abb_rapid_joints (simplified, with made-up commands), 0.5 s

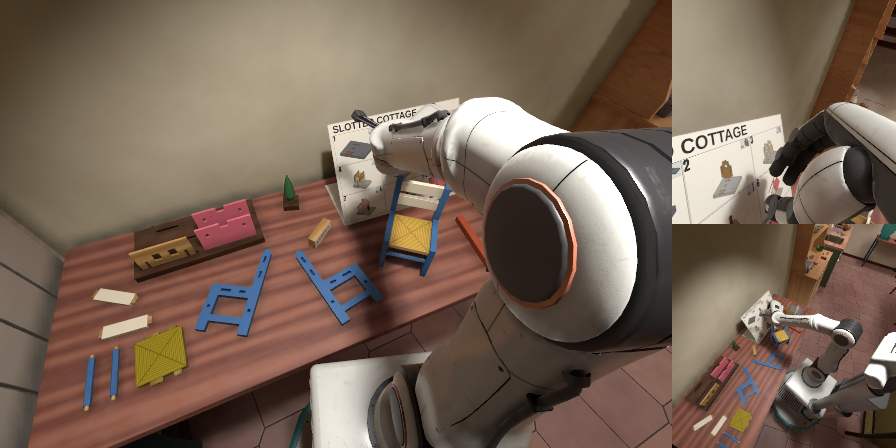R joints 1 -1 127 -108 41 128, 657 -133 243, 51 -15 -85, 48 -76 43, 22, tips 21 45 176, 34 88 178, 9 88 178, -14 57 94, -31 55 84. Torso joints 485. Base. Camera 17 148 726, 63 -7 -78, -10 -99 0
MoveAbsJ [0.8,-1.3,127.2,-108.0,41.0,127.5], v10, fine, tool0;
g_MoveTo 21.8;
Set_thumb [21.1,45.1,176.3];
Set_index [33.6,88.0,177.9];
Set_middle [9.4,88.4,177.5];
Set_ring [-14.1,56.8,93.8];
Set_little [-30.6,55.2,84.3];
Set_torso [485.3];
Set_base [0.0,0.0,0.0];

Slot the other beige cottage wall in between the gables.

MoveAbsJ [-10.7,-5.7,133.1,-121.2,42.8,142.5], v300, fine, tool0;
g_MoveTo 21.9;
Set_thumb [20.9,44.9,176.4];
Set_little [-30.3,55.3,84.4];
